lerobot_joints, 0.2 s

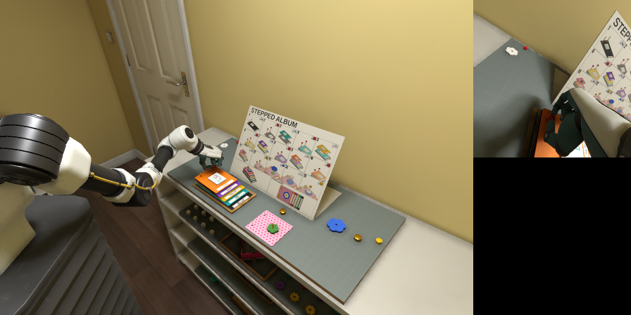R joints 33 3 54 -30 -67 61, 592 -338 865, 1 0 -100, 57 -82 0, 3, tips 18 33 106, 19 59 108, 6 44 65, -10 42 58, -21 41 53. Torso joints 440. Base. Camera -353 -589 1558, 82 13 -56, 10 -99 -8
{"j1.pos": 33.2, "j2.pos": 2.7, "j3.pos": 54.4, "j4.pos": -29.7, "j5.pos": -66.7, "j6.pos": 61.1, "grip.pos": 4, "thumb_x.pos": 17.8, "thumb_y.pos": 33.3, "thumb_z.pos": 106.0, "index_x.pos": 18.5, "index_y.pos": 59.1, "index_z.pos": 107.6, "middle_x.pos": 6.2, "middle_y.pos": 44.5, "middle_z.pos": 65.0, "ring_x.pos": -9.7, "ring_y.pos": 41.5, "ring_z.pos": 58.4, "little_x.pos": -21.3, "little_y.pos": 41.1, "little_z.pos": 52.7, "t1.pos": 439.5, "forward.pos": 0.0, "left.pos": 0.0, "turn_left.pos": 0.0}

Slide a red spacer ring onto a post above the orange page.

{"j1.pos": 33.2, "j2.pos": 2.7, "j3.pos": 53.2, "j4.pos": -30.0, "j5.pos": -65.6, "j6.pos": 61.8, "grip.pos": 0, "thumb_x.pos": 17.8, "thumb_y.pos": 36.0, "thumb_z.pos": 104.6, "index_x.pos": 18.6, "index_y.pos": 56.1, "index_z.pos": 106.4, "middle_x.pos": 6.2, "middle_y.pos": 44.5, "middle_z.pos": 64.9, "ring_x.pos": -9.9, "ring_y.pos": 41.0, "ring_z.pos": 58.7, "little_x.pos": -21.0, "little_y.pos": 41.1, "little_z.pos": 52.5, "t1.pos": 439.5, "forward.pos": -0.1, "left.pos": -0.1, "turn_left.pos": 0.0}
